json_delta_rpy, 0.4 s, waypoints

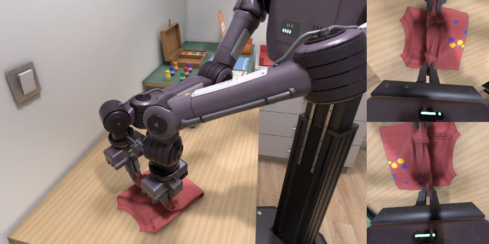R 577 -139 75, -16 -4 -99, 95 26 -16, 8. L 541 -4 74, -10 -23 -97, -95 -26 16, 6. Base. Camera 743 447 595, -43 -75 -51, -86 50 -1

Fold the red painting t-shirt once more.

{"right": {"position": {"x": 9.0, "y": 1.6, "z": -16.8}, "rotation": {"roll": -0.5, "pitch": 1.4, "yaw": 0.0}}, "left": {"position": {"x": 9.6, "y": 1.7, "z": -16.5}, "rotation": {"roll": -0.5, "pitch": 1.7, "yaw": 0.0}, "grip": 0.04}}
